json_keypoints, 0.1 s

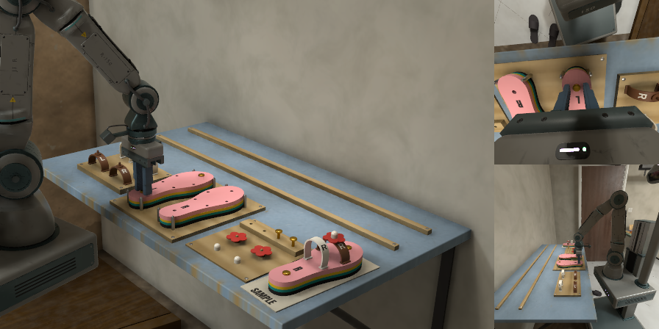R 310 -137 51, 0 0 -100, 21 98 0, 25. Base. Camera -775 -1236 719, 75 55 -37, 60 -80 3
{"arm": {"points": [309.9, -136.9, 171.4, 305.2, -158.8, 51.4, 314.5, -115.3, 51.4]}, "base": [0.0, 0.0, 0.000]}

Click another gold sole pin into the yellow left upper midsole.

{"arm": {"points": [310.1, -137.7, 173.0, 305.4, -159.5, 53.1, 314.7, -116.0, 53.0]}}
